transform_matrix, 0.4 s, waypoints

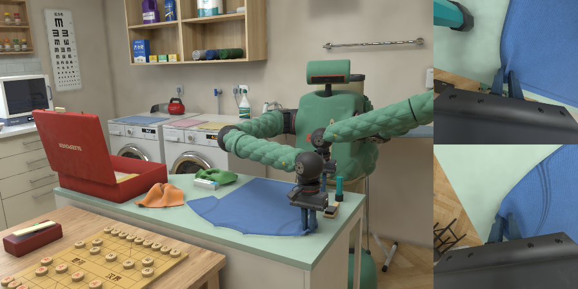R 856 221 814, 0 0 -100, 0 -100 0, 13. L 504 133 814, 0 -1 -100, 17 -98 0, 12. Base. Camera 1912 639 1375, -79 -57 -24, -58 82 -5
right matrix: 1.000 -0.002 0.004 0.856 -0.002 -1.000 0.003 0.221 0.004 -0.003 -1.000 0.814; gripper: 0.013
left matrix: 0.985 0.174 -0.002 0.504 0.174 -0.985 -0.005 0.133 -0.003 0.005 -1.000 0.814; gripper: 0.012
base: 0.000 0.000 0.000

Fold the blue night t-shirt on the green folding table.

right matrix: 1.000 -0.002 0.003 0.856 -0.002 -1.000 0.001 0.221 0.003 -0.001 -1.000 0.812; gripper: 0.005
left matrix: 0.985 0.175 -0.003 0.504 0.175 -0.985 -0.004 0.132 -0.004 0.003 -1.000 0.812; gripper: 0.004
